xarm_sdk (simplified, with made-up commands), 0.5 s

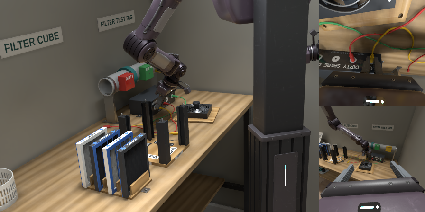R 325 -209 1045, 33 94 -7, 93 -32 17, 110. L 463 296 847, 32 39 -86, -77 63 0, 10. Base. Camera -1189 544 1425, 93 -14 -33, -18 -98 -8
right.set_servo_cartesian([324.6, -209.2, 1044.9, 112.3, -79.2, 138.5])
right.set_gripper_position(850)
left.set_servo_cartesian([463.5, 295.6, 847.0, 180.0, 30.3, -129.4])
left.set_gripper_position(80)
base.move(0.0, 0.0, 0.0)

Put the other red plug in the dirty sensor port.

right.set_servo_cartesian([324.1, -210.0, 1045.0, 111.9, -79.2, 138.8])
left.set_servo_cartesian([460.0, 292.4, 850.2, 180.3, 30.0, -129.3])
left.set_gripper_position(250)
base.move(-0.2, -0.2, 0.0)
